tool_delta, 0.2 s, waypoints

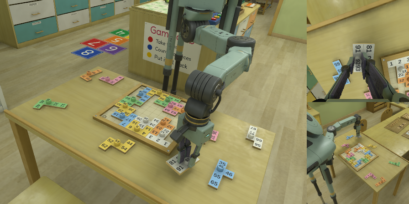R 145 533 499, 1 100 -1, -66 1 75, 19. Base. Camera 603, 4 56 83, 100 -8 0

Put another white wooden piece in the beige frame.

R425563498498500443492 B500500500
